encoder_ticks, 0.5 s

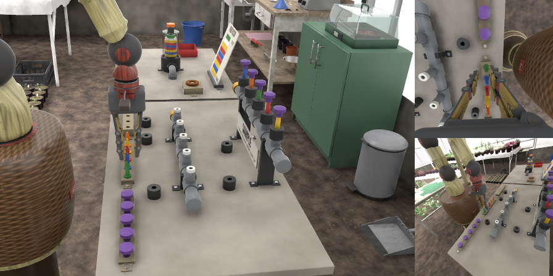R joints 1 -9 39 123 0 26 -97, 367 -8 102, 0 0 -100, -100 -10 0, 26. Torso joints 249. Camera 505 -1079 697, 6 89 -46, 100 -5 4
2064,1950,2492,3452,2043,2347,950,26,249

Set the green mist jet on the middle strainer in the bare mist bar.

2060,1947,2496,3460,2048,2340,949,26,249
